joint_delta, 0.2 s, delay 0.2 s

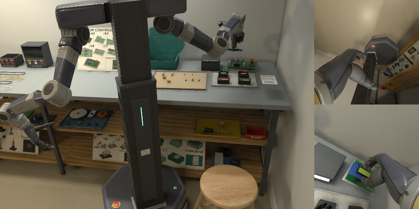R joints -74 -63 122 64 63 -68 -19, 274 -735 946, 0 1 -100, 81 -59 -1, 26, tips 14 25 125, 24 66 125, 6 67 126, -10 43 56, -22 42 51. L joints -36 -52 76 69 68 -100 56, 25 425 748, 26 -89 -38, 48 -23 85, 96, tips 15 12 123, 21 -106 124, 4 -106 125, -13 -107 122, -28 -104 102. Torso joints 598. Base. Camera -1228 220 1545, 83 -24 -50, -30 -95 -6

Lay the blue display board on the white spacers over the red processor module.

R463519498371518584408485t502516496i499495499m500492498r500500500l501499501 B500500500
